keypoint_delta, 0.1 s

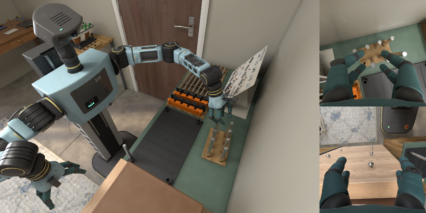R -375 580 167, 0 100 0, 55 0 83, 112, tips 19 -66 131, 19 66 131, -19 66 131, -19 -66 131. L 245 619 451, 32 89 -32, -70 0 -71, 35, tips 19 26 131, 19 -25 131, -19 -25 131, -19 25 131. Base. Camera 835, -6 75 66, 100 7 0

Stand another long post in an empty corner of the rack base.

R500500500500500500500500500t500500500i500500500m500500500r500500500 L500504499497499498503499504t500499500i500500500m500500500r500500500 B500500500
